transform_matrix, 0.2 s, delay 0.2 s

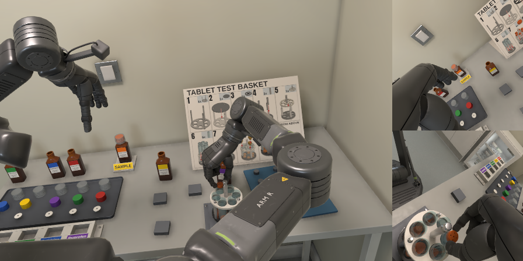R 503 -281 117, 0 1 -100, -39 92 1, 9, tips 15 29 125, 15 61 125, 6 44 70, -10 40 62, -21 40 56. L 437 -12 407, 0 0 -100, -100 0 0, 96, tips 15 12 123, 21 -106 124, 4 -106 125, -13 -107 122, -28 -104 102. Base. Camera -198 -300 721, 85 8 -51, 2 -99 -11
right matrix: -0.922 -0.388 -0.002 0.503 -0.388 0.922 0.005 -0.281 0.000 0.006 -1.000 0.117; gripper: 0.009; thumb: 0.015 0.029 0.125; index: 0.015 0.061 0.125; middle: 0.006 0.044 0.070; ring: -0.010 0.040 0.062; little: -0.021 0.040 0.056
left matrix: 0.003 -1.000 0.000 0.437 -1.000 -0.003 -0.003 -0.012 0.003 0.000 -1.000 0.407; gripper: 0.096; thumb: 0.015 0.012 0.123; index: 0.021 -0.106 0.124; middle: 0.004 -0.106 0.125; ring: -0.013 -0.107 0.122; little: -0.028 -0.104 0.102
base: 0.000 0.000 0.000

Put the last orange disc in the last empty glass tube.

right matrix: -0.922 -0.386 -0.002 0.504 -0.386 0.922 0.006 -0.280 0.000 0.006 -1.000 0.107; gripper: 0.000; thumb: 0.016 0.032 0.124; index: 0.016 0.059 0.125; little: -0.021 0.039 0.056
left matrix: 0.003 -1.000 0.000 0.438 -1.000 -0.003 -0.003 -0.012 0.003 0.000 -1.000 0.407
